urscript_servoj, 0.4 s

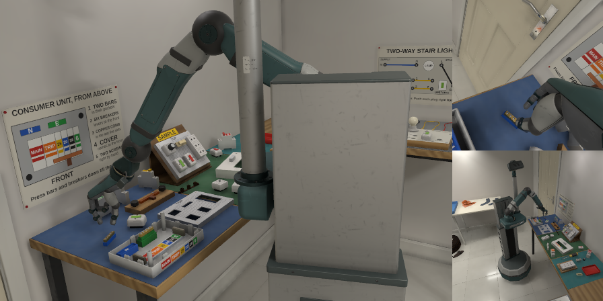R joints -92 48 98 -4 0, 20 617 68, 0 0 -100, -5 100 0, 12, tips 15 28 124, 15 66 125, 6 43 74. Torso joints 689. Base. Camera -886 -16 586, 91 28 -31, 27 -96 -6
servoj([-1.6123, 0.8388, 1.7189, -0.0611, -0.0052])
rq_move(223)
set_thumb([0.015, 0.028, 0.124])
set_index([0.015, 0.066, 0.125])
set_middle([0.006, 0.043, 0.074])
set_torso([0.689])
set_base([0.000, 0.000, 0.0000])

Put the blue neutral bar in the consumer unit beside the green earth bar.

servoj([-1.6112, 0.9043, 1.6982, -0.1075, -0.0158])
set_thumb([0.016, 0.027, 0.125])
set_index([0.015, 0.067, 0.125])
set_base([0.000, 0.000, 0.0001])
